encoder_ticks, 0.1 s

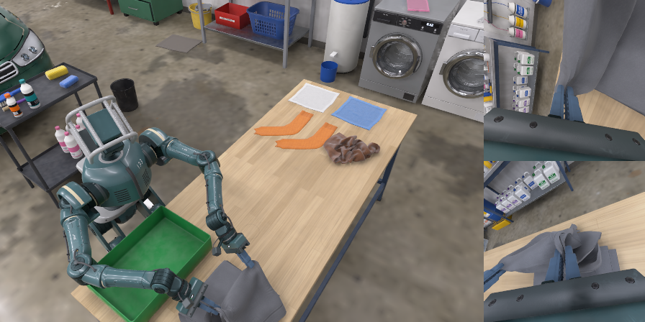R joints 91 30 -81 59 -97 49 -150, 740 -175 174, 68 33 -65, 13 -93 -33, 6. L joints 100 5 -100 52 68 -58 -32, 728 29 167, 72 -2 -70, -70 -2 -72, 4. Torso joints 288. Base. Camera 1165 -489 1350, -47 55 -69, 78 62 -4
3079,2393,1125,2722,942,2605,341,6,3186,2103,907,2638,2816,1385,1680,4,288,0,0,2048

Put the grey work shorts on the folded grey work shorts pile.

3077,2401,1126,2733,948,2610,338,5,3186,2105,907,2646,2817,1379,1683,0,288,0,0,2048
